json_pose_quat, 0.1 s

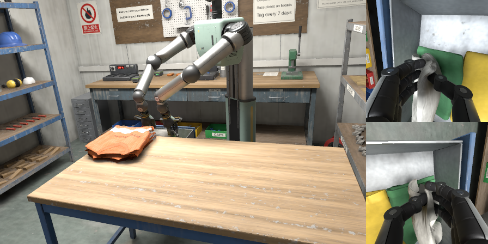R 479 -257 749, -27 -30 -92, -70 -59 39, 3, tips 0 -7 143, 23 5 144, 0 15 148, -23 9 146. L 371 -125 749, -33 -23 -92, 67 63 -40, 8, tips 0 9 142, 23 -11 146, 0 -17 147, -23 -12 145. Base. Camera 1151 1486 1449, -45 -83 -33, -86 50 -8
{"right": {"position": [0.479, -0.257, 0.749], "rotation": [0.194, 0.890, -0.409, -0.060], "gripper": 0.003, "thumb": [0.000, -0.007, 0.143], "index": [0.023, 0.005, 0.144], "middle": [0.000, 0.015, 0.148], "ring": [-0.023, 0.009, 0.146]}, "left": {"position": [0.371, -0.125, 0.749], "rotation": [0.107, -0.394, -0.896, 0.176], "gripper": 0.008, "thumb": [0.000, 0.009, 0.142], "index": [0.023, -0.011, 0.146], "middle": [0.000, -0.017, 0.147], "ring": [-0.023, -0.012, 0.145]}, "base": [0.000, 0.000, 0.000]}

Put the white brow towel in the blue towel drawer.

{"right": {"position": [0.492, -0.246, 0.746], "rotation": [0.184, 0.892, -0.410, -0.057], "gripper": 0.000, "thumb": [0.000, -0.001, 0.141], "index": [0.023, 0.005, 0.145], "middle": [0.000, 0.006, 0.144], "ring": [-0.023, 0.006, 0.145]}, "left": {"position": [0.384, -0.114, 0.746], "rotation": [0.104, -0.395, -0.897, 0.169], "gripper": 0.000, "thumb": [0.000, 0.003, 0.139], "index": [0.023, -0.008, 0.145], "middle": [0.000, -0.009, 0.144], "ring": [-0.023, -0.008, 0.144]}}
